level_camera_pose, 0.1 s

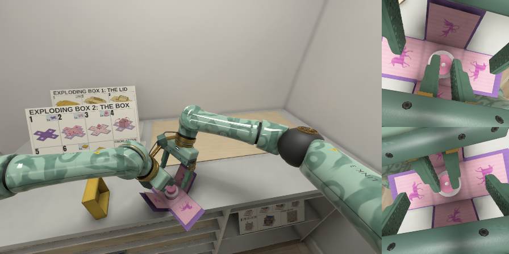R -62 426 332, -32 89 -32, -71 0 70, 106. L -75 441 319, 35 87 35, 71 0 -70, 16. Base. Camera 529, 0 56 83, 100 0 0
R485607333468589468429500570106 L481610330535587535571500430016 B500500500

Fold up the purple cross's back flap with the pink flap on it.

R485606332468591473438501579066 L480610332533588533565504424056
